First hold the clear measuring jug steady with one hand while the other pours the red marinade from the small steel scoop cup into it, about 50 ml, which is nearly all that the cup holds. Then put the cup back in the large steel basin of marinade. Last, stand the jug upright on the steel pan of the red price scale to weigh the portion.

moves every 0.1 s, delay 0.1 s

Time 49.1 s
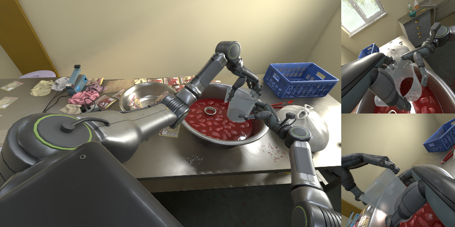C544 R591632397417521551552500585114t518489644i524623649m505622649r485622645l467621623e590616268 L585617401502599488401500484114t517510647i526368645m506377649r485379645l467380624e499603360

R539498472t500489496i501510495m500510495r500510495 L460496498501504499500
R531498477t500494498i501505497 L447495498501505499500
R519497485l500502499 L435496498500506500500t500484502i497532508m500507501
R509498491t500500501 L430496498500506500500
Rt500501501 L427496498500507500500
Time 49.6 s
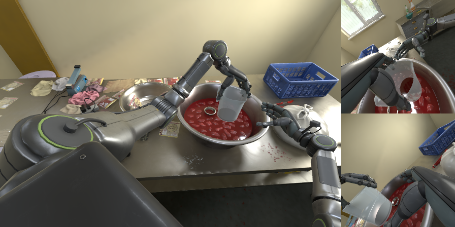C544 R611631388416521551552500585114t518476640i525633643m505634644r485634640l466631616e602617263 L572615402502599489401501489114t517510647i526367644m506378649r485379645l467380624e488607365

Rt500502501 L426496498500507500500
L425497498500508500500
L425498498499508501500
L426500498499508501500
L426500498499508500500
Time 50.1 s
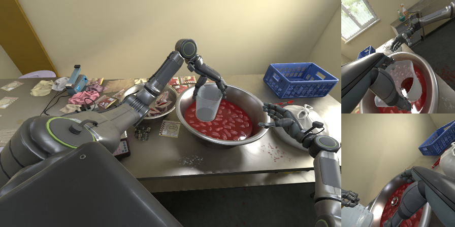C544 R609632386416521551552500585114t518478642i525633643m505634644r485635640l466632617e600617261 L540616400502599490400502499114t518510647i525368645m506378649r485379645l467380624e456609368

L426501498500508500500
L426502498500508500500
L426502498500507500500
L426503498500507500500
L426504498500508501500
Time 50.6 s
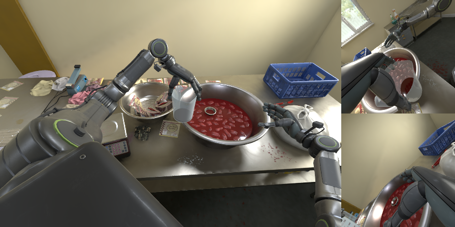C544 R609632386416521551552500585114t518478642i525633643m505634644r485635640l466632617e600617261 L510617400501600490401502510114t518510647i525368645m506378649r485379645l467380624e424602367

L426505498500508501500
L427505498500508501500
L427506498500507500500
L427506498501508500500
L427507498501508500500
